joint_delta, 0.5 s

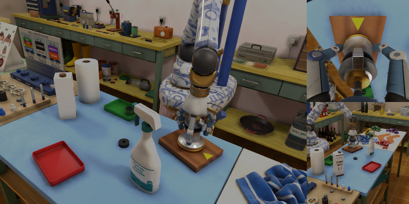R joints -37 26 -8 111 6 43 71, 429 216 71, 0 1 -100, 70 -72 0, 81, tips 0 -48 146, 42 24 146, -42 24 146. Torso joints 440. Base. Camera 1020 428 502, -75 -48 -47, -56 82 6

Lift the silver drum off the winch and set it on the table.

R500500500500500500500483t500510500i493496500m507496500 B500500500
